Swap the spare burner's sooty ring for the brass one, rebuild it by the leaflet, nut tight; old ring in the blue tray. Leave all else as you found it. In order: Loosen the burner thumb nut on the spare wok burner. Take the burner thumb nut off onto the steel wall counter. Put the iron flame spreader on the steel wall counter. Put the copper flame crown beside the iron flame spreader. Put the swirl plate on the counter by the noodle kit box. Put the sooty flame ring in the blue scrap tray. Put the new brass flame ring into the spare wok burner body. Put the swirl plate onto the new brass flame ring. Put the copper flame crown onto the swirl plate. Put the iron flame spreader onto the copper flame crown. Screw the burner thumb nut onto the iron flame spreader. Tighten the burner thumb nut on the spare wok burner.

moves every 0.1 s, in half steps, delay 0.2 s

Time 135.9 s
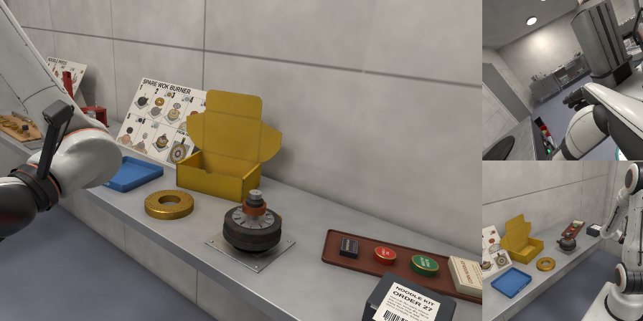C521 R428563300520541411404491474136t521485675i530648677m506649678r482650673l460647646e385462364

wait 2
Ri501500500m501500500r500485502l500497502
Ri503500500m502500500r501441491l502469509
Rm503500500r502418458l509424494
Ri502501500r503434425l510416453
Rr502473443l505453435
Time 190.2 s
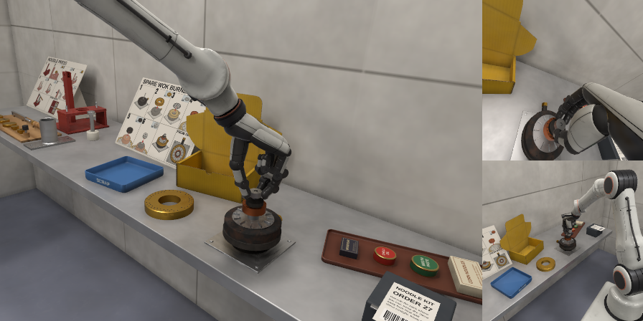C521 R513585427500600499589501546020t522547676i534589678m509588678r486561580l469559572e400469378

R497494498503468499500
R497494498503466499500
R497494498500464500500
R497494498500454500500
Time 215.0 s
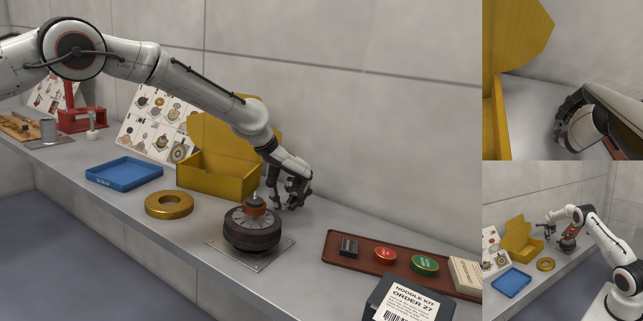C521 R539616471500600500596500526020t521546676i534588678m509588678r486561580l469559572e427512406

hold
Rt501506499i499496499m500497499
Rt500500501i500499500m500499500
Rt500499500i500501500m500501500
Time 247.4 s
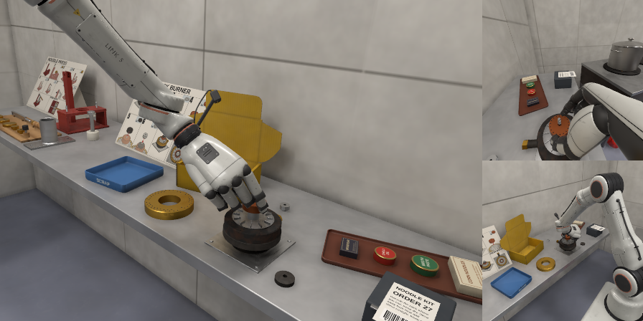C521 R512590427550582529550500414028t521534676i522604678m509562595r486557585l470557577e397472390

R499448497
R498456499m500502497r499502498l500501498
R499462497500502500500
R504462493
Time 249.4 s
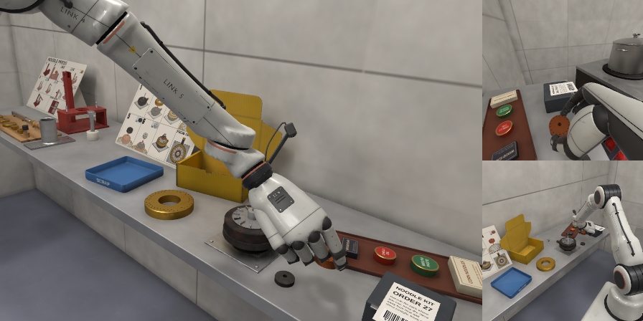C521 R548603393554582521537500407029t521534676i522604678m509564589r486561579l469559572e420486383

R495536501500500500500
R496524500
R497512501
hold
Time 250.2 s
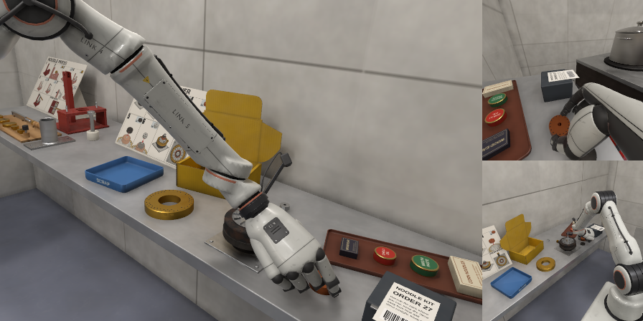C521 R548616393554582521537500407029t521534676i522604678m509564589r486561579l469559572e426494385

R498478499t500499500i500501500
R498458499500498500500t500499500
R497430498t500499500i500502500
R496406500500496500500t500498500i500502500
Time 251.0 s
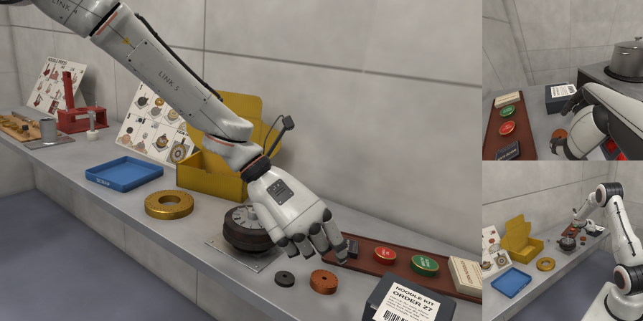C521 R547593394553582523540500408039t521526677i522610678m509562593r486560583l469558575e418484382

R436440557499492502500r500501505l500500504
R425466567501492503500m500500504r500500503l501500502
R419488573501494503500m500500502l501500502
R418496575501494503500r500499502l501500502
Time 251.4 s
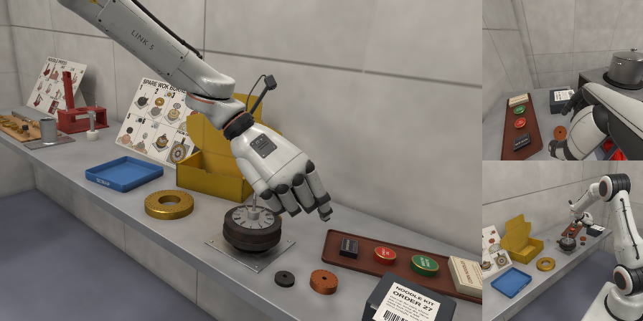C521 R534577406551582525545500411042t521523677i521611678m509562604r486559591l469556582e402472382

R417502576499494502500r500499502l500500502
R421508574499494502500
R439538555501494503500
R461564535
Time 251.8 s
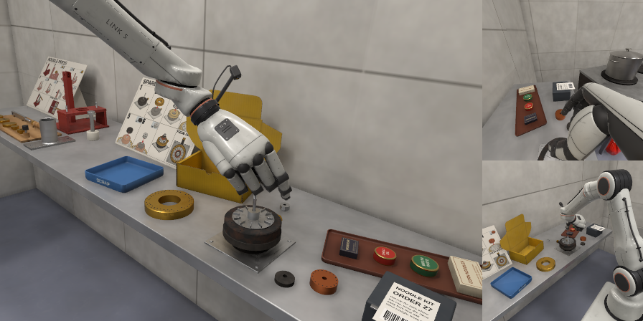C521 R517577422550583526548499413042t521523677i521611678m509562605r486557593l469556584e394468385

R481566517
R492546505
R498522499
R499506497
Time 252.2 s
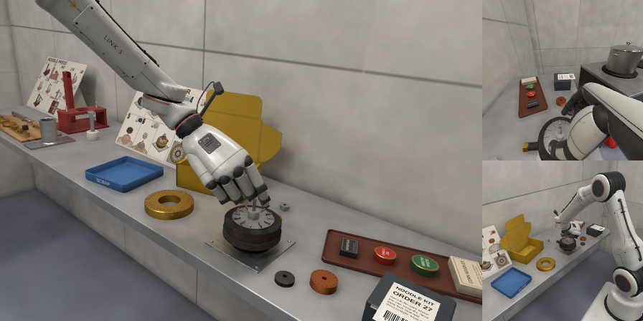C521 R512588427549583527550499413042t521523677i521611678m509562605r486557593l469556584e396471389

hold
hold
R498508499t500504500i500497500
R498520499t500509500i500491500
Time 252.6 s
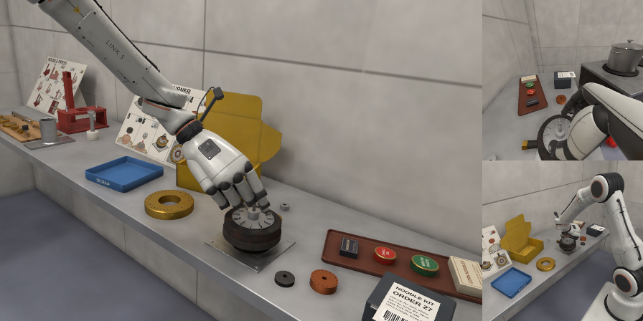C521 R512590427548583528550500413042t521523677i521611678m509562605r486557593l469556585e397472390

R498526499t500513500i500488500
R498524499t500511500i500488500
R497520498t501507499i501493499m500500499r500500499l501500499
R498516499t500499500i500498500m500500501r500500501l501500500
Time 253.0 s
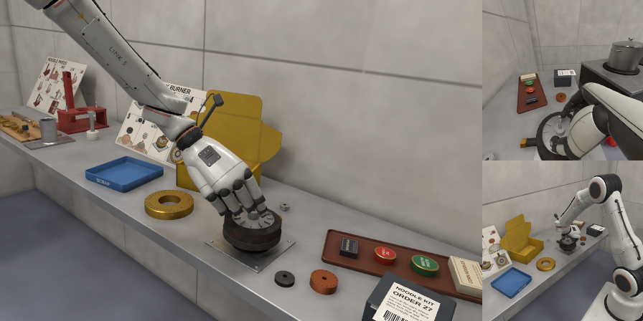C521 R512595427548583528550500413024t521535677i521599678m509562605r486557593l469556585e399473392

R498510499t500502499i500496499m500500501r500500501
R498504499t501513497i502485497m500500497r500500497l500500498
Rt502525493i503475492m500499495r500500496l500500496
Rt502523494i503477493m500500495r500500496l501500496
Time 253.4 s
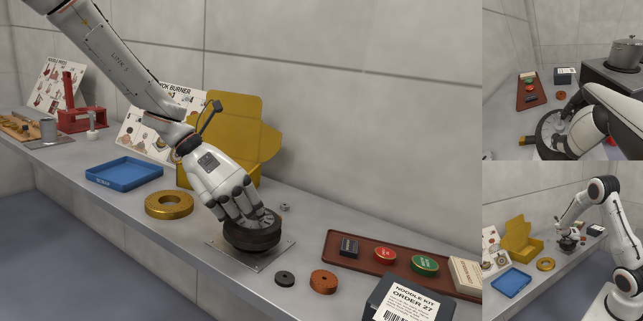C521 R512597427548583528550500413019t522538676i522594677m509562605r486557594l470556584e400474393

Rt501512497i502486496m500500495r500500496l501501496
Rt501507499i501491498m500500495r500500496l501501497
Rm500500496r499501496l500501497
Rt501515496i502483495m500500496r499501496l500501497
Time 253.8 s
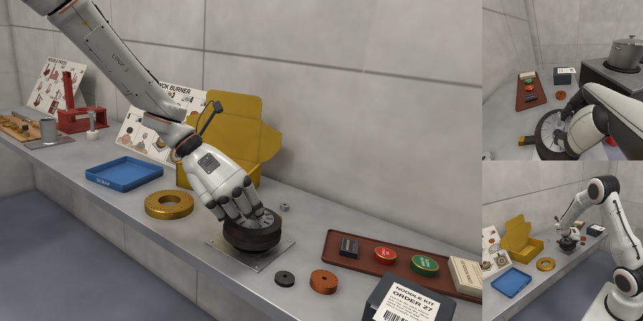C521 R512598427548583528550500413008t522546675i523589677m509562598r486557588l470557579e400474393

Rt501516495i502481494m500500496r500501496l500501497
R498492499t502518495i503478494m500500496r500501496l500501497
R498482499m500501497l500501497
R498464499i504478493m500502498r499502498
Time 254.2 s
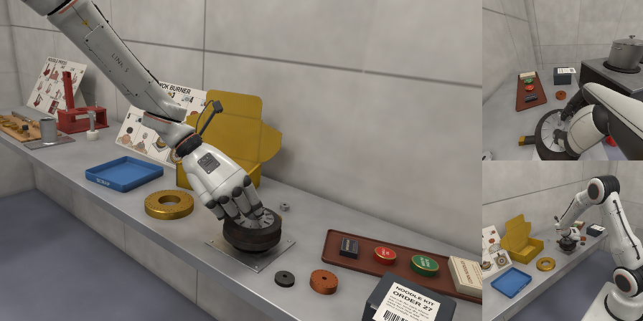C521 R512597427548583528550500413008t522546675i522589677m509562592r486558582l470558574e400474393

R497446501m500502498
R497432501
R498426499r500502499
R498432499
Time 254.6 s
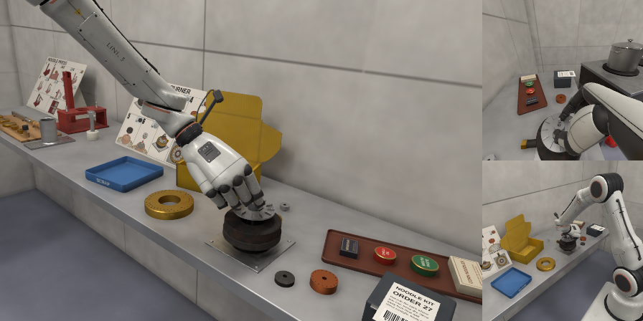C521 R512590427548583528550500413009t522546675i523589678m509564589r486560580l469559573e397472391

R497442501
R494450506500504500500
R491456515500508500500
R476470544501514498500
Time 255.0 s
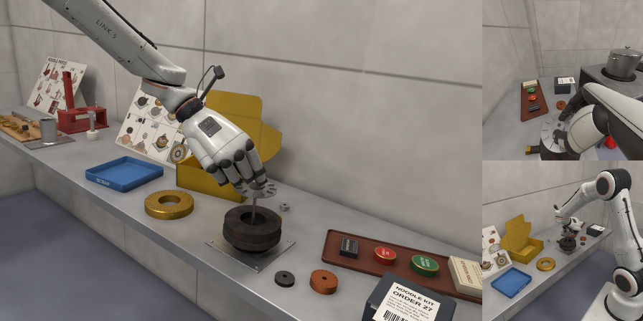C521 R512576428548583527549500413009t522546675i523588677m509564589r486561580l469559572e391467386

R462482575501518498500
R453492595500520500500
R449500600500518500500
R449512598500520500500
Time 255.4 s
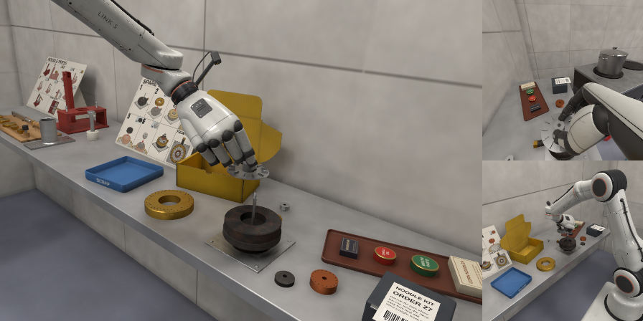C521 R505571442552583521538500407009t522546675i523588677m509564589r486561580l469559572e390470394

R452524592502520501500
R462554575502514501500
R474582552500506500500
R487600525t502520494i502480493
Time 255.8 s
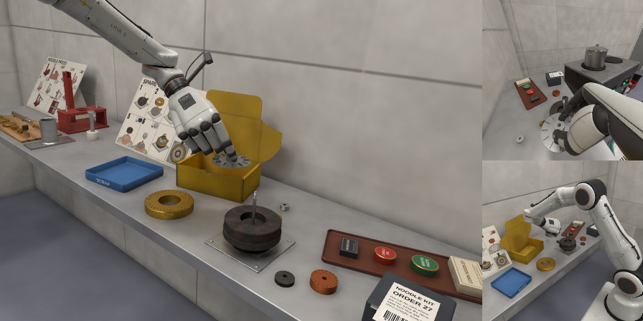C521 R496575459554583514525500403009t522546675i523588677m509564589r486561580l469559572e392477406

R496604507
R498606499
R498600499
R498576499
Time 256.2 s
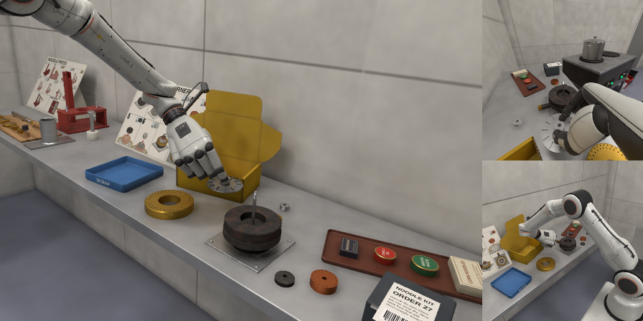C521 R494600464554583512523499403009t522546675i522588677m509564589r486561580l469559572e398490418

R498554499502500501500
R499532497
R498520496
R498508496
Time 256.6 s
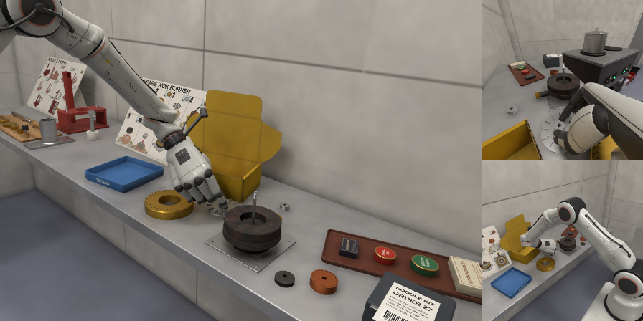C521 R494613465555583513523499403009t522546675i522588677m509564589r486561580l469559572e400496422

R498502499
hold
hold
Rt501510497i502490497
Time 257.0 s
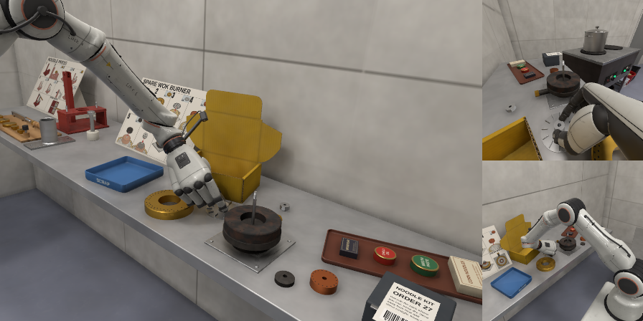C521 R494615464554583513524500403009t522546675i522588677m509564589r486561580l469559572e401497423

R499498497t500499500i500499500
R499484497499496502500i500501500
R499464497498492503500t500499500i500501500
R501432498496488507500t500499500i500502500
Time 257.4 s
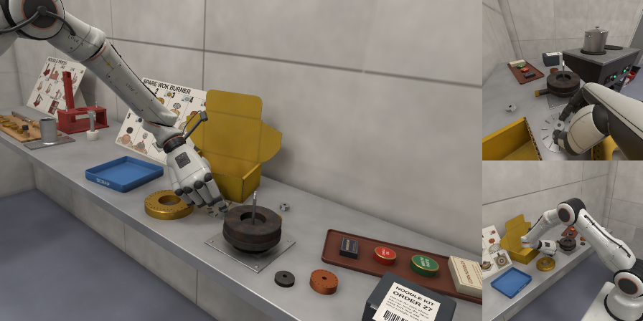C521 R494614464554583513524500403011t522544676i522589678m509564589r486561580l469559572e401497423

R502410497495486509500t500494500i500505500m500500503r500499502l500499502
R504398493494482510500t500488501i500511500m500496506r500500505l501496504
R508396486493480512500t500484501i500516500m500500507r500499506l501498507
R517400471491478511500t499482501i499518501m499500509r500499504l501499504
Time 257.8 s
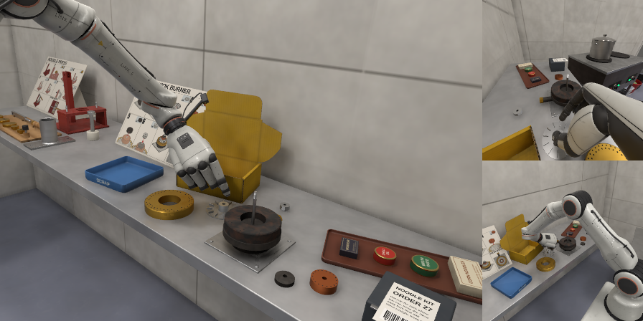C521 R494599464548586516534498406017t522540676i522593678m509563591r486560581l469558574e398489417

R526410453490474513500t499482500i499518500m499500509r500496506l500500502
R538432432492474514500t500482500i500517500m500499507r500497505l500500502
R546454418493476512500t500482500i500517500m500500504r500498505
R550478409491478511500t500483500i500516500r500500503l501500502
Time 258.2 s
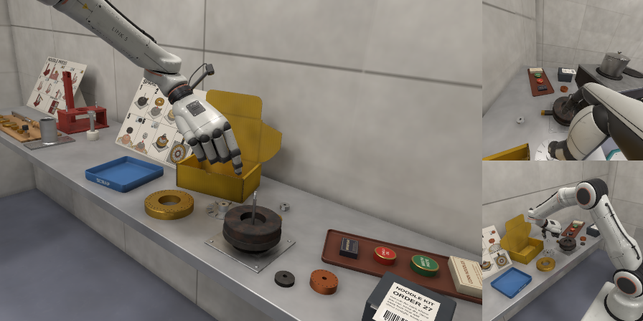C521 R498579457536592518551497414051t521517677i521617678m509562602r486557589l469556579e393476404

R548490408492480509500t500483500i500516500r500500503l501500502
R548498412493482508500t500484499i500515499l501500502
R543504421493484508500t501488498i501511498l500500503
R528514445497490505500
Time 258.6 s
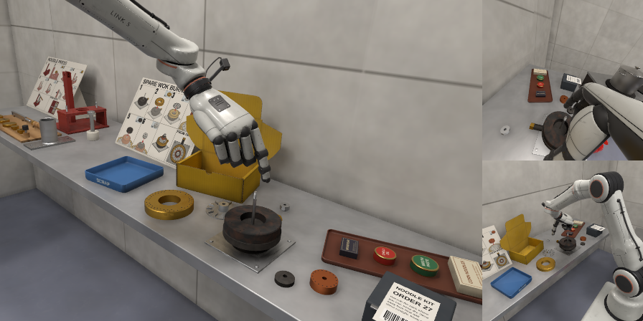C521 R508575438524595518565498424087t521493677i521641678m509562605r486557593l470556582e394470392

R513522470499496502500i500502499
R502516489t500499500
R499504497
hold
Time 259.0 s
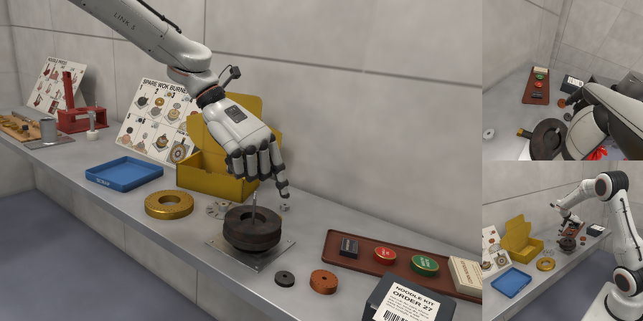C521 R513579428519597518571499429099t522485675i522648676m509562605r486557594l469556584e396470387

R498498499498500499500
hold
hold
hold
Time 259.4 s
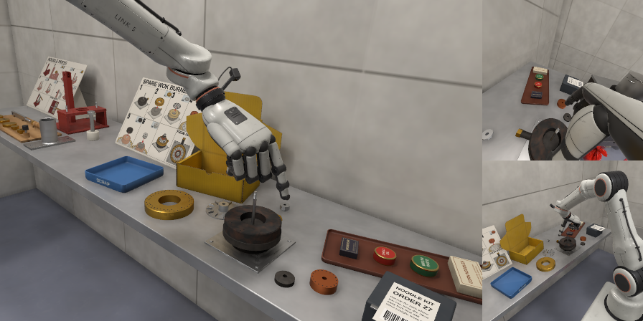C521 R513579427519597517570498429099t521484675i521648676m509562605r486557594l469556584e397470387

Rm500500501
Ri503500501m500500512
Ri507501501m498513541
Ri509500501m498551564
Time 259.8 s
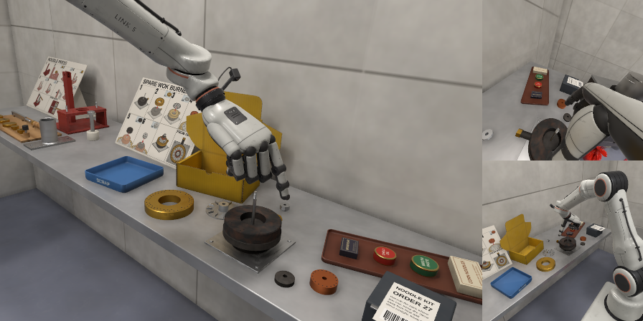C521 R513579427520597517570498429099t521484675i522648676m509562606r486557594l469556584e397470387

Ri508500501m501582553
Rm502559526
Rm502531502
Ri501501500m501513499
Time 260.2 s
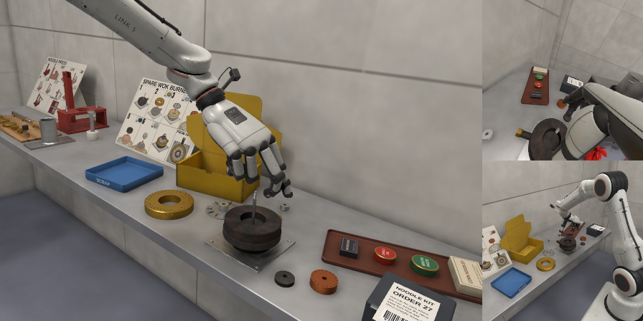C521 R513579427520597517570498429133t521484675i532648677m508629678r486557594l469556584e397470387

hold
R498504499
R498518499
R498538499
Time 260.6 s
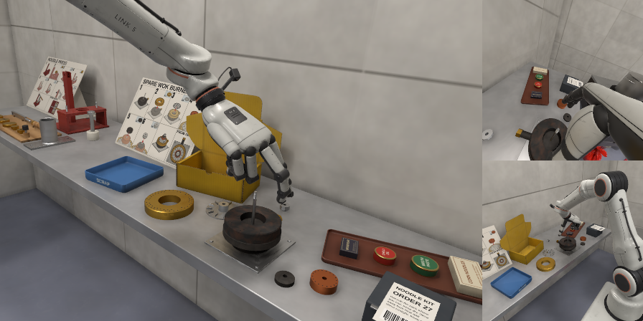C521 R513579427520597517570498429136t521485675i534649677m509649678r486557594l469556584e397470387

R498558499
R498568499
R498562499
R497550498
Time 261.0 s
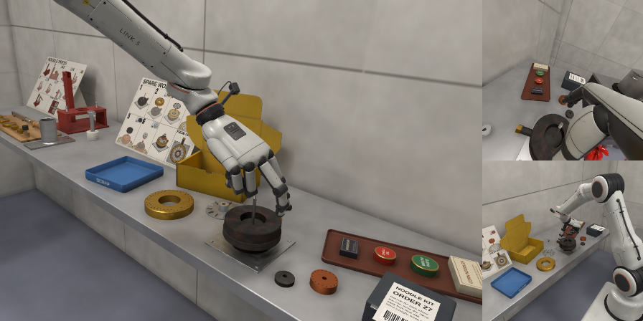C521 R513591428519597516571498429136t521484675i534649677m509649678r486557594l469556584e401474390

R497540498
R498532499
R498524499
R498516499
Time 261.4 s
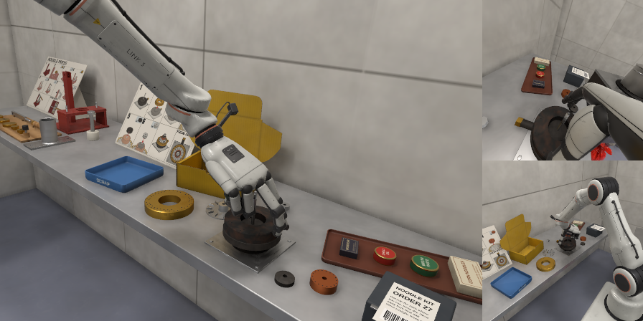C521 R513600427519597517570498429136t521484675i534649677m509649678r486557594l469556584e404476392

R498510499
R498504499
hold
hold
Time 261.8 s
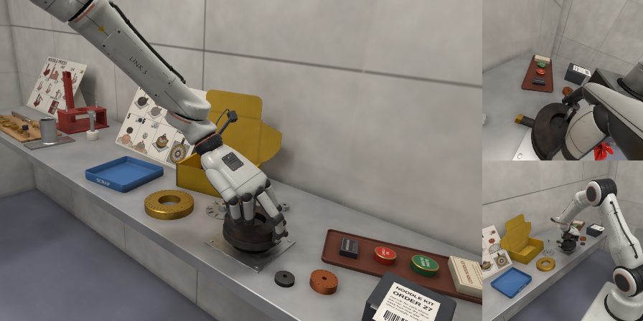C521 R513604427520597517570498429136t521484675i534649677m509649678r486557594l469556584e406478393

Rt500504501i500493501m500495500
Ri500492501
Rt500506501i500494500m500495500
Rt500507500i500500501m500495500
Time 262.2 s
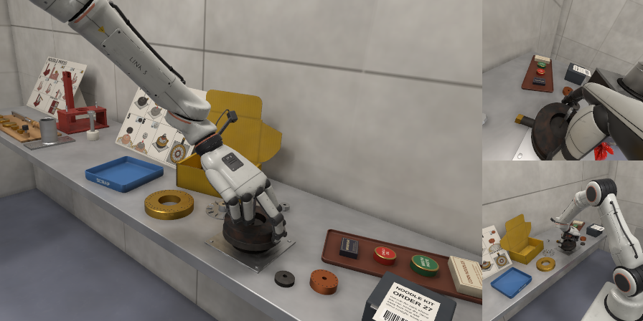C521 R513604427520597517570498429136t522487676i534644678m509646678r486557594l469556584e406478393

Rt500501500m500495500
Rt500505501i500494501m500498500
Rt500522504i499484502m500490501r500501497l501500498
Rt500541503i499478502m500481500r500500496l501501496
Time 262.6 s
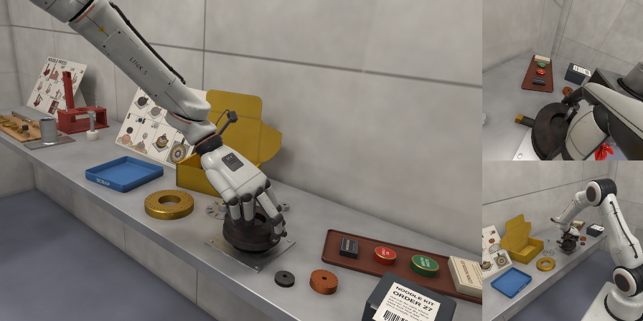C521 R513604427520597517570498429132t522490676i534643678m509643678r486557594l469556584e406478393

Rt501549502i498475503m500477500r500500496
Ri498475503r500500496l501501496
Rt501548501i498474503m500476500r500500496l501501497
Rr500500496l500501497
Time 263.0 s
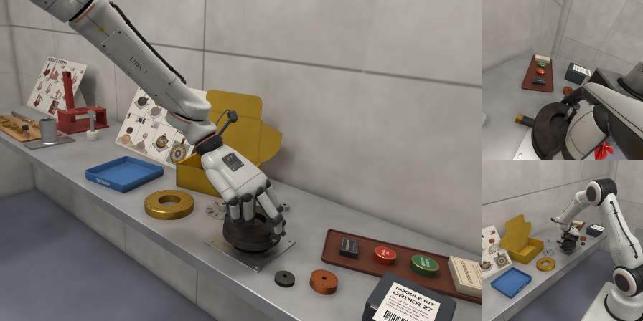C521 R513604427519597517570498429127t522493677i534641678m509641678r486557589l470557580e406478393

R498494499r500501496l500501497
R498488499
R498476499r499501496l500501497
R498456499
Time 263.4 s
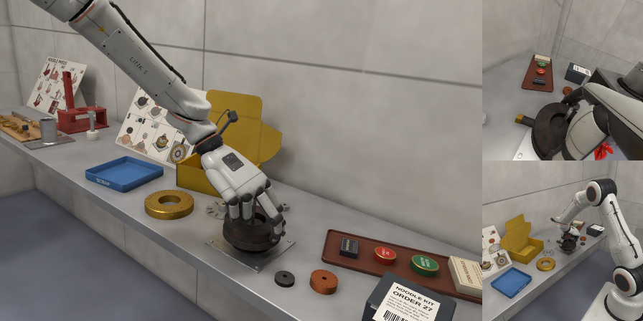C521 R513604427519597517570498429127t521493677i535641678m509642678r486558584l470558576e406478393

R498440499r500501497l500501497
R497424498
R498420499t503547501r500502499
R498420499
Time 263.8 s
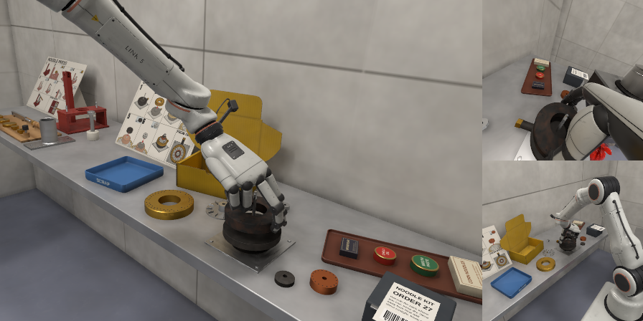C521 R513596427520597517570498429127t521493677i534641678m509642678r486558581l469560573e403476391

R498428499i497474503r499502499
R498438499
R496448500500498500500
R492452505500494500500
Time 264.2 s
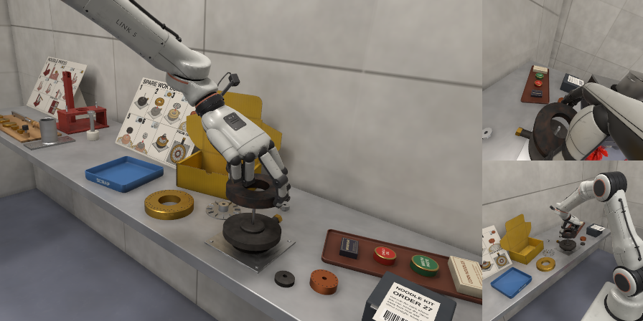C521 R513579427520597517570498429127t521493677i534641678m509642678r486560580l469560572e396470387

R476456516500488500500
R450468538500482500500
R427482556500480500500
R416490566500478500500
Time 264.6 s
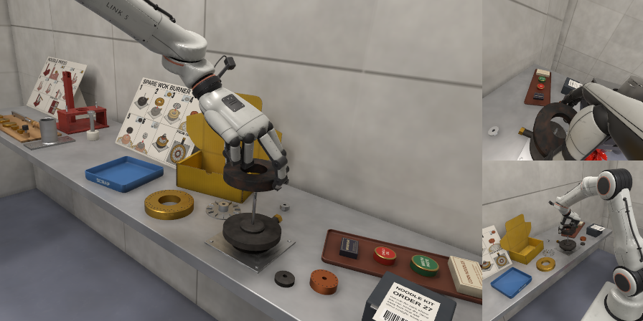C521 R508572432518597518576498435127t521493677i534642678m509642678r486561579l469560572e390467385

R413494567500478500500
R413494567502478501500
R412494569502478501500
R412494569502478501500
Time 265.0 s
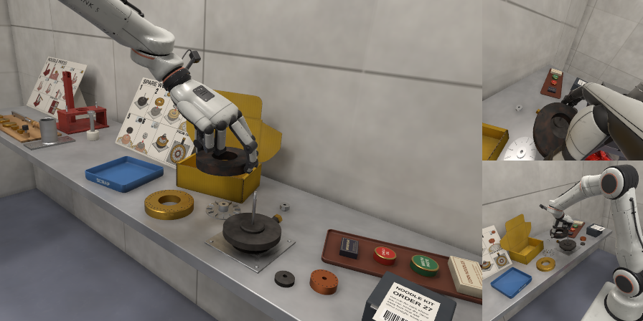C521 R492572445516597520585497447127t521493677i534641678m509642678r486561579l469560572e383464384

R412494569501476503500
R415494568501476503500
R414494570501478503500
R415494568501478503500
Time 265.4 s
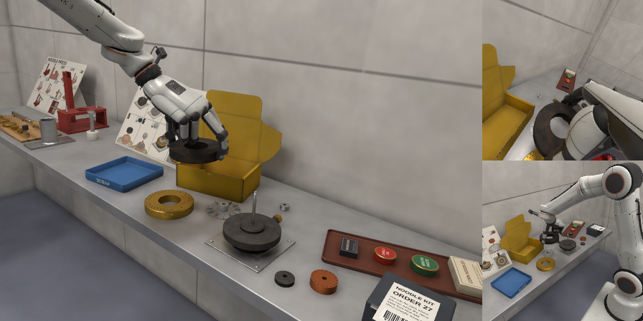C521 R471571463512597523593497464127t521493677i534641678m509642678r486561579l469560572e374461383

R415494568501476503500
R413494567503476502500
R415494568503478502500
R415492568501478503500
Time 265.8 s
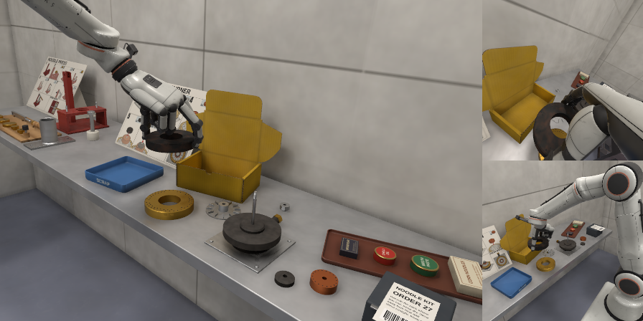C521 R454572476508597524597497478127t521493677i534641678m509642678r486561579l469560572e371461384

R414494570501476503500
R414498570502476501500
R418506567502474501500
R420520564501472503500
